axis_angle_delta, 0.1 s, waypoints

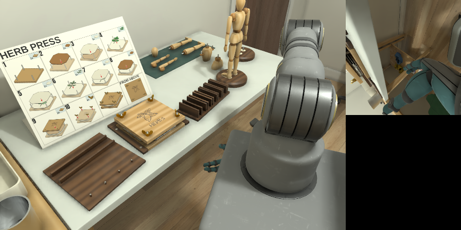R 220 -146 -26, 73 58 35, 38 7 -92, 81, tips 13 -11 103, 17 89 104, 4 89 105. Base. Camera 112 434 586, 30 -73 -61, -93 -36 -2

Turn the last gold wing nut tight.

done
